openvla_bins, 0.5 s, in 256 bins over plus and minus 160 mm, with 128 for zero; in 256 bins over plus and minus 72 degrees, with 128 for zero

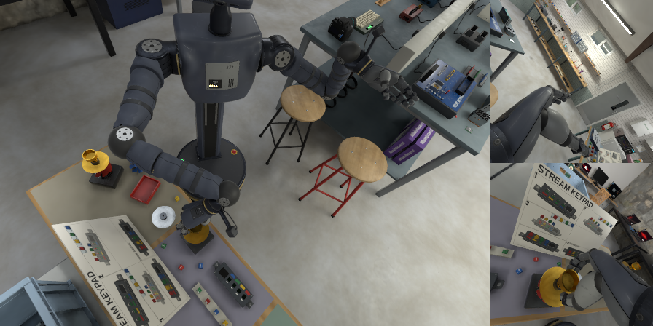R -168 217 806, -14 46 88, -92 26 -28, 45, tips 14 16 124, 24 76 125, 5 75 125, -11 42 56, -22 42 51. L 479 -201 731, 16 90 -41, -95 2 -32, 96, tips 15 12 123, 21 -106 124, 4 -106 125, -13 -107 122, -28 -104 102. Base. Camera 1847, 14 -46 -87

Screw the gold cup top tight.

128 129 127 134 108 90 135 129 128 128 128 129 128 128 131 128 128 127 134 128 126 133 128 128 128 128 128 128 255 128 128 128 128 128 128 128 128 128 128 128 128 128 128 128 128 128 128
